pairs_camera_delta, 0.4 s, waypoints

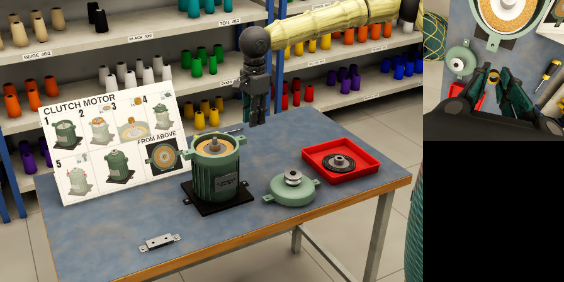R 126 -70 1396, 4 86 51, -47 -44 77, 22. Base. Camera 882, -3 -86 -52

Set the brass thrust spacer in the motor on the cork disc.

position x=-84 y=+15 z=-56 rotation rx=+0.1 ry=-0.2 rz=+0.3 grip=-22 | base forward=+0 left=+0 turn_left=+0.0
